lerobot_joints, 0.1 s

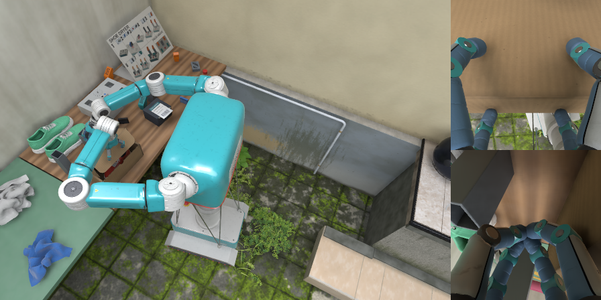R joints 78 20 -68 59 75 -54 -71, 628 11 91, 36 40 -84, -59 80 13, 0, tips 0 -7 122, 9 0 123, 0 5 123, -10 0 123. L joints 90 44 -70 113 -102 85 28, 451 76 206, 33 -9 -94, 44 -86 24, 100, tips 0 57 123, 56 0 123, 0 -57 123, -57 0 123. Torso joints 410. Base. Camera -215 656 1314, 11 -54 -83, -96 -27 5
{"right_j1.pos": 78.0, "right_j2.pos": 20.4, "right_j3.pos": -68.2, "right_j4.pos": 59.2, "right_j5.pos": 74.7, "right_j6.pos": -54.2, "right_j7.pos": -70.6, "right_grip.pos": 0, "right_thumb_x.pos": 0.0, "right_thumb_y.pos": -6.8, "right_thumb_z.pos": 122.0, "right_index_x.pos": 8.9, "right_index_y.pos": 0.0, "right_index_z.pos": 122.7, "right_middle_x.pos": 0.0, "right_middle_y.pos": 4.5, "right_middle_z.pos": 123.2, "right_ring_x.pos": -9.6, "right_ring_y.pos": 0.0, "right_ring_z.pos": 122.5, "left_j1.pos": 90.0, "left_j2.pos": 43.6, "left_j3.pos": -70.1, "left_j4.pos": 112.9, "left_j5.pos": -102.4, "left_j6.pos": 85.0, "left_j7.pos": 27.5, "left_grip.pos": 79, "left_thumb_x.pos": 0.0, "left_thumb_y.pos": 56.5, "left_thumb_z.pos": 122.9, "left_index_x.pos": 55.9, "left_index_y.pos": 0.0, "left_index_z.pos": 123.3, "left_middle_x.pos": 0.0, "left_middle_y.pos": -56.8, "left_middle_z.pos": 123.2, "left_ring_x.pos": -57.1, "left_ring_y.pos": 0.0, "left_ring_z.pos": 123.2, "t1.pos": 409.7, "forward.pos": 0.0, "left.pos": 0.0, "turn_left.pos": 0.0}

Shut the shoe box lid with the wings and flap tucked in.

{"right_j1.pos": 77.9, "right_j2.pos": 20.5, "right_j3.pos": -68.3, "right_j4.pos": 59.7, "right_j5.pos": 74.2, "right_j6.pos": -53.9, "right_j7.pos": -69.8, "right_grip.pos": 0, "right_thumb_x.pos": 0.0, "right_thumb_y.pos": -5.2, "right_thumb_z.pos": 121.4, "right_index_x.pos": 5.9, "right_index_y.pos": 0.0, "right_index_z.pos": 120.5, "right_middle_x.pos": 0.0, "right_middle_y.pos": -1.4, "right_middle_z.pos": 120.7, "right_ring_x.pos": -6.3, "right_ring_y.pos": 0.0, "right_ring_z.pos": 120.8, "left_j1.pos": 87.9, "left_j2.pos": 41.4, "left_j3.pos": -72.1, "left_j4.pos": 109.3, "left_j5.pos": -104.1, "left_j6.pos": 83.5, "left_j7.pos": 25.5, "left_grip.pos": 79, "left_thumb_x.pos": 0.0, "left_thumb_y.pos": 56.7, "left_thumb_z.pos": 122.9, "left_index_x.pos": 56.2, "left_index_y.pos": 0.0, "left_index_z.pos": 123.3, "left_middle_x.pos": 0.0, "left_middle_y.pos": -56.3, "left_middle_z.pos": 123.4, "left_ring_x.pos": -56.4, "left_ring_y.pos": 0.0, "left_ring_z.pos": 123.4, "t1.pos": 409.5, "forward.pos": 0.0, "left.pos": 0.0, "turn_left.pos": 0.0}
